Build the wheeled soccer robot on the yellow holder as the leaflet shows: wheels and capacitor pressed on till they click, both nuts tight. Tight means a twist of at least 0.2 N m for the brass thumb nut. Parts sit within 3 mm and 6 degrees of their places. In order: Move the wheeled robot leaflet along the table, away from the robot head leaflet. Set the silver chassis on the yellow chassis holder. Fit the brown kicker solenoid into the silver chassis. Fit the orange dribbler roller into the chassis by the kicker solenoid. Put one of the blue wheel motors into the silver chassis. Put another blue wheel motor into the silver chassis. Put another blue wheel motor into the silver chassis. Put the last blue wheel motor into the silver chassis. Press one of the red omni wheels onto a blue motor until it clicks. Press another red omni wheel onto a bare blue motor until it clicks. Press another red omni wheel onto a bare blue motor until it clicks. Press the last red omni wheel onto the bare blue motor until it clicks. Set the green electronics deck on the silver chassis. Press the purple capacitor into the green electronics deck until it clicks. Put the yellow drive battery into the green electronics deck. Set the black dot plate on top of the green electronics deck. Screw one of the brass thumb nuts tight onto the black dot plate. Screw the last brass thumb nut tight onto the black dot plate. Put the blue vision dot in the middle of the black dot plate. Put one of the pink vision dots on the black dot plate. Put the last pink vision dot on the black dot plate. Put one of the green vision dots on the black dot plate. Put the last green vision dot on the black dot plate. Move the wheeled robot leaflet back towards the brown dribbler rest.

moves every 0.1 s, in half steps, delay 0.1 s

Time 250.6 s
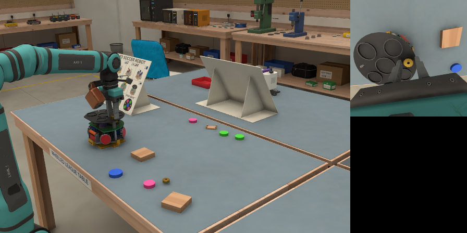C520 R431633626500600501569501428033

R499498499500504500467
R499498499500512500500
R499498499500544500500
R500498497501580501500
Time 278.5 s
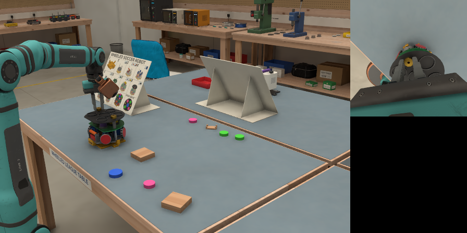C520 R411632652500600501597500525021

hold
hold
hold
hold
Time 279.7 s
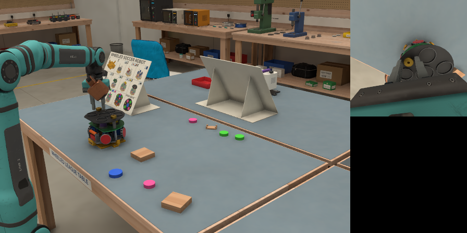C520 R411632652500600500600500494033

R500498497500376500500
R500498497499364499500
R500496497499360499500
R500496497499358499500
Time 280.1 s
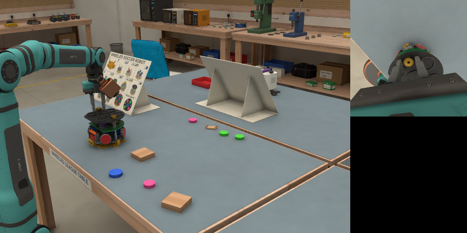C520 R411633652500600500587500550033

R500496497500358500500
R500498497501358499500
R500498497501358499500
R499498499501358499500
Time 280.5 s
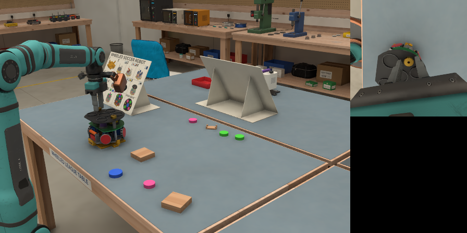C520 R411632652500600499525500597033

R499498499500358500500
R499498499500358500500
R500496497500358500500
R500496497500358500500
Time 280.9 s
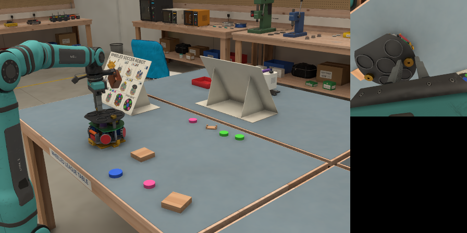C520 R411633652501600500447501585033

R500496497500360500500
R500498497500360500500
R500498497500360500500
R500498497500358500500
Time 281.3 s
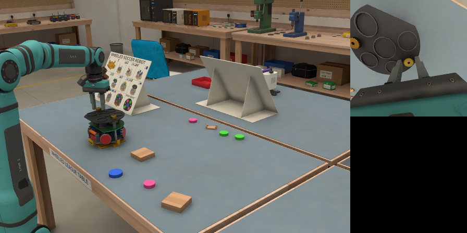C520 R411632652501600500402501521033

R500498497500358500500
R500496497500358500500
R500496497500358500500
R499496499500358500500
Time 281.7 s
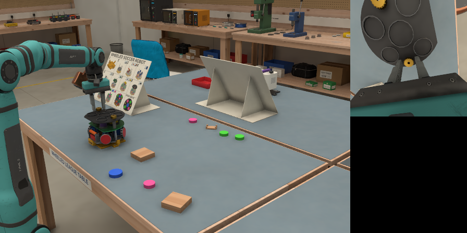C520 R411633652501600501417501444033

R499498499500358500500
R499498499499358499500
R499498496499358499500
R499498496499358499500
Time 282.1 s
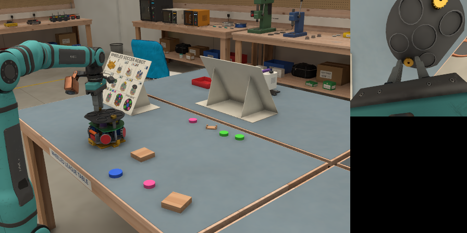C520 R411632652500600502483502401033

R499498496499360499500
R500496497499360499500
R500496497499380499467
R499496499499422499500
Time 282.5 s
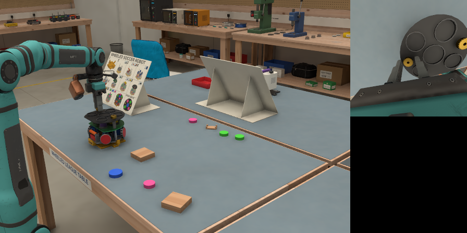C520 R411632652500600501559501419033

R499498499500486500500
R500498497500554500500
R500498497500604500500
R500498497500630500500
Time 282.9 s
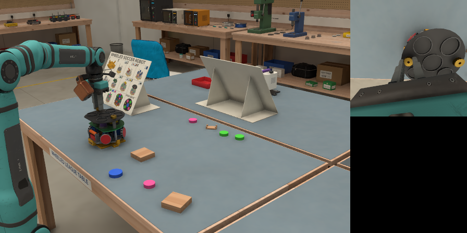C520 R411632652500600501576501435021

R500498497500640500500
R500498497501642501500
R500498497501642501500
R502498496501642501500
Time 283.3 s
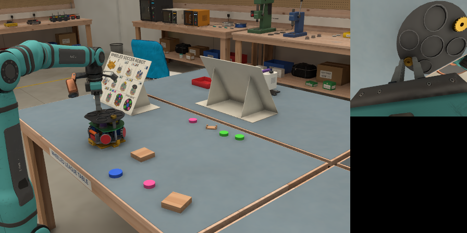C520 R411632652500600501511501401021

R502498496501642501500
R502498496501644501500
R502498496500644500500
R500498494500644500500
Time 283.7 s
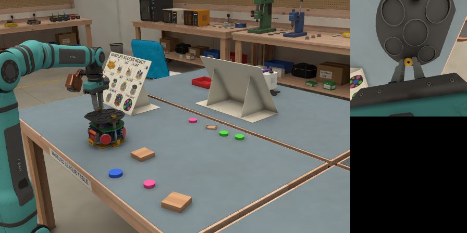C520 R411632652500600501436501423021

R500498494500642500500
R500498494500642500500
R500498494500642500500
R500498494500642500500
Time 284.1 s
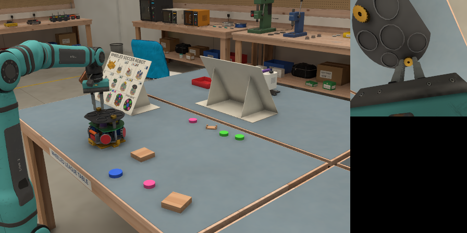C520 R411632652500600501400500493021

R500498494500642500500
R500498494500644500500
R500500494500644500500
R500500494500644500500
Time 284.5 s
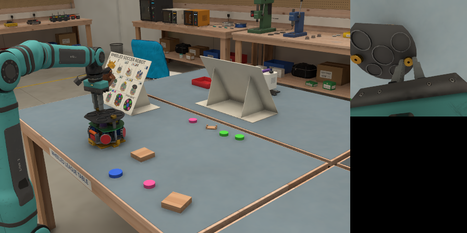C520 R411632652500600500426500567021

R499500496500642500500
R499500496500642500500
R499500496500642500500
R499500496500642500500
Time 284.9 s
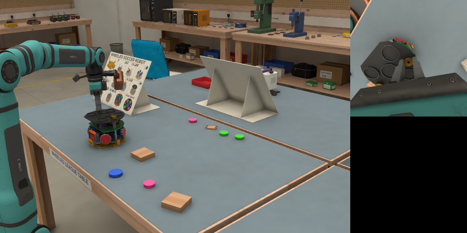C520 R411632652501600500497500600021

R500500497501642501500
R500500497501642501500
R500500497501642501500
R499500499500644500500
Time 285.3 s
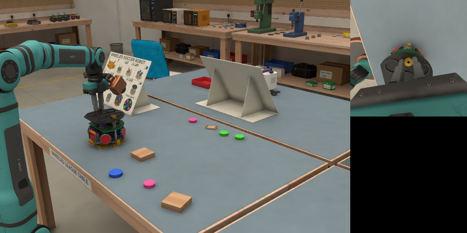C520 R411632652500600500570500572021

R499500499500640500500
R499500499501606501500
R501500499501562501500
hold
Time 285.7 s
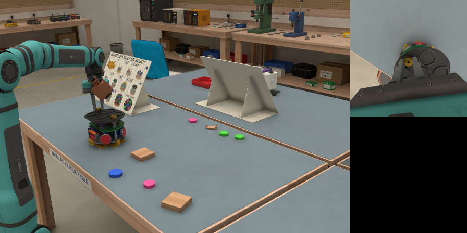C520 R411633652500600500600500503021

hold
R501498499500502500500
hold
hold
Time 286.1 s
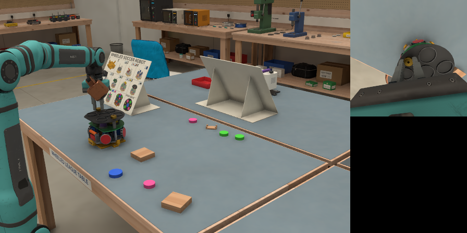C520 R411633652500600500600500492021

R500498497500498500512
R500498497500488500500
R500498497500452500500
R500498497500410500500
R500498497500376500500
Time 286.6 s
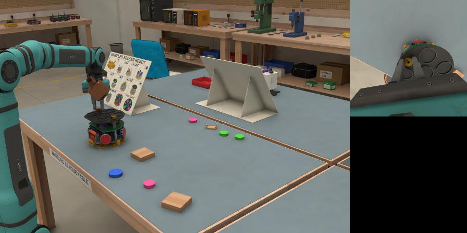C520 R411633652500600500600500499022

R499498499500362500500
R499498499501358499500
R499498499501358499500
R500498497501358499500
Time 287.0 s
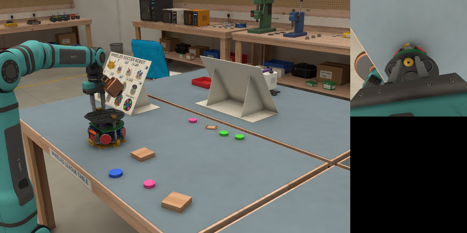C520 R411633652500600500575500566033

R500498497501358499500
R500498497501358499500
R500496497501358499500
R500496497500360500500
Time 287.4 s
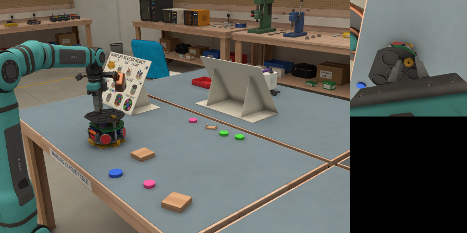C520 R411633652500600500505500600033

R500496497500360500500
R500498497500358500500
R499498499501358499500
R499498499501358499500
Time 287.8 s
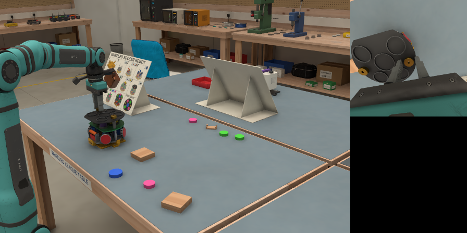C520 R411633652500600500432500573033

R500498497500358500500
R500496497500358500500
R500496497500358500500
R499496496500358500500
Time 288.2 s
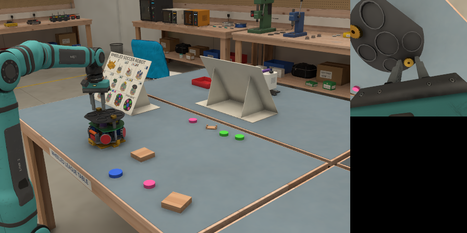C520 R411633652501600500400501501033

R499498496500358500500
R500498497500358500500
R499498499500358500500
R499498499500358500500
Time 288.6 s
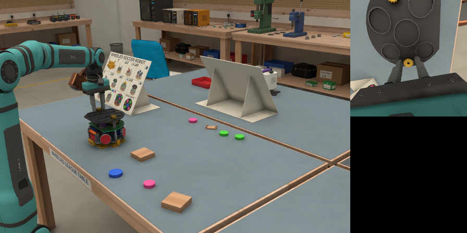C520 R411633652500600501430501428033

R499498499499358499500
R500496497499360499500
R500496497499360499500
R500496497500358500500
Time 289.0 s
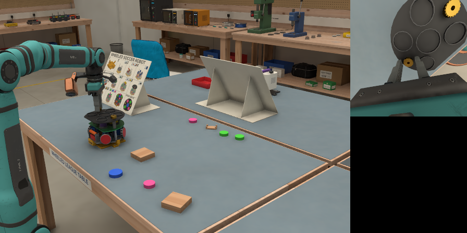C520 R411633652500600501503501400033

R500498497500358500500
R500498497499380499467
R500498497499424499500
R499498499499486499500
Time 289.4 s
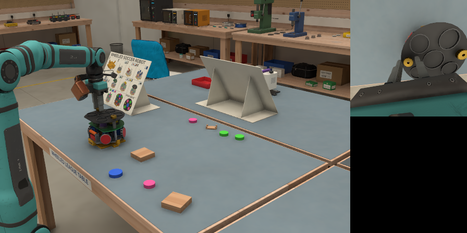C520 R411633652500600501573501431025

R500498497500552500500
R500498497500602500500
R500498497500630500500
R500498497500640500500
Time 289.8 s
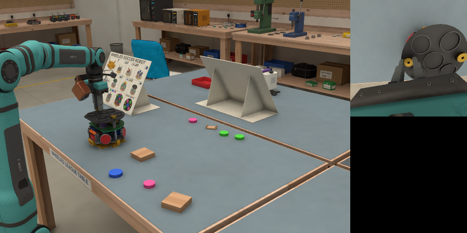C520 R411633652500600501565501424021

R500498497500642500500
R500498497500644500500
R500498497501644501500
R502498496501644501500
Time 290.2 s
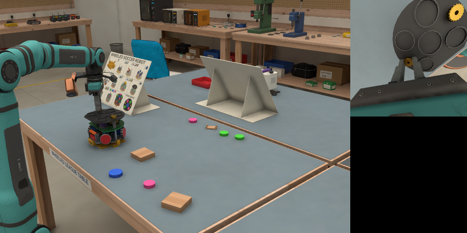C520 R411633652500600500491500400021

R502498496501642501500
R500498494501642501500
R500498494500642500500
R500498494500644500500
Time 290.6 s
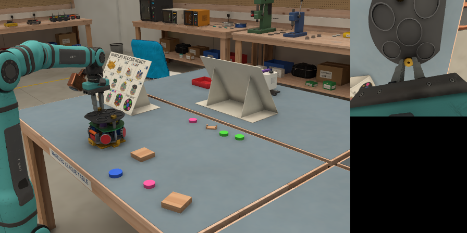C520 R411633652500600501422500437021

R500498494500644500500
R500498494500644500500
R500498494500642500500
R500498494500642500500
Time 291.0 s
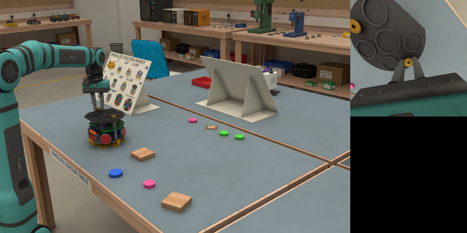C520 R411633652500600501401500513021

R499498496500642500500
R499498496500644500500
R499498496500644500500
R499498496501644501500
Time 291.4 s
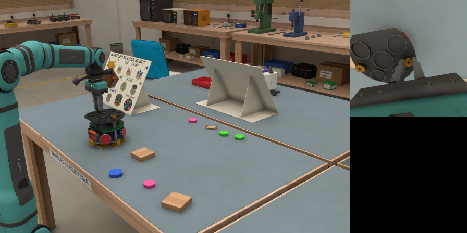C520 R411633652501600501440500580021

R499498496501642501500
R499498496501642501500
R499498496499642501500
R499498496499642501500
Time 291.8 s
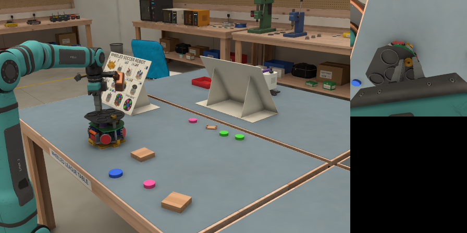C520 R411633652500600501517499599021

R500498497499642501500
R500498497500642503500
R500498497500642503500
R500498497500640503500
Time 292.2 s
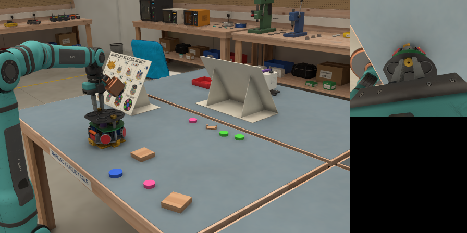C520 R411633652500600500583499556021

R500498497499606501500
R500498497499562501500
hold
hold
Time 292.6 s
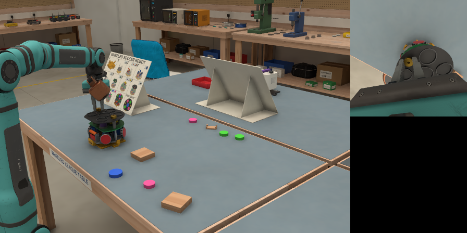C520 R411633652500600500600500495021

R500498497500502500500
hold
hold
hold
R500498497500498500512
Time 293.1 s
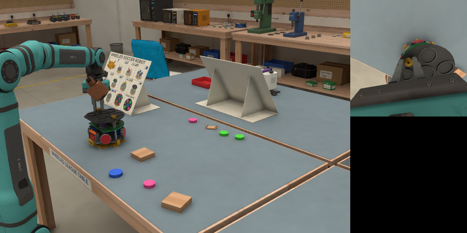C520 R411633652500600500600500492021

R500498497500488500500
R500498497500452500500
R499498499500410500500
R499498499500376500500
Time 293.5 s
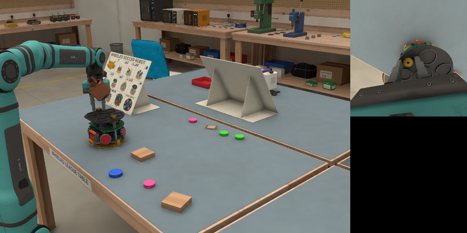C520 R411633652500600500600500505033

R499498499500362500500
R500496497500358500500
R500496497501358501500
R499496496501358501500
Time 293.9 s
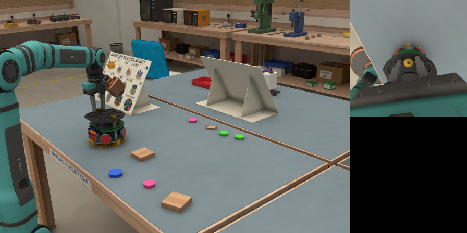C520 R411633652500600499568501573033

R499498496503358500500
R499498496501358499500
R500498497501358499500
R500498497500358500500
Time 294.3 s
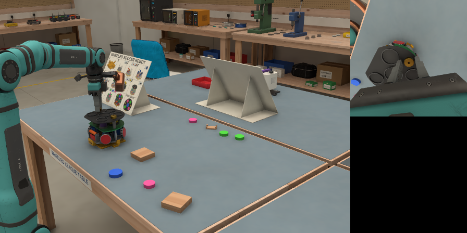C520 R411633652500600500495500600033

R500498497500358500500
R500496497501358501500
R500496497501358501500
R500496497501360501500
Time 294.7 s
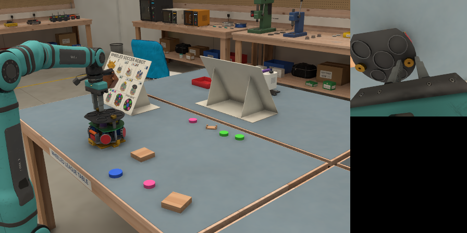C520 R411633652500600499424500565033

R500498497500360500500
R499498499500358500500
R499498499500358500500
R499498499500358500500
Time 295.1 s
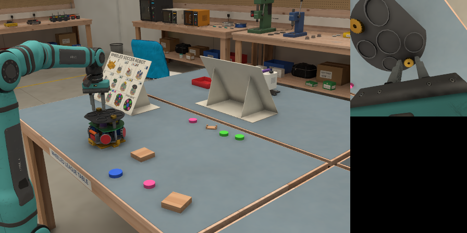C520 R411633652501600499400500491033

R500498497500358500500
R500496497500358500500
R500496497499358501500
R500496497499358501500
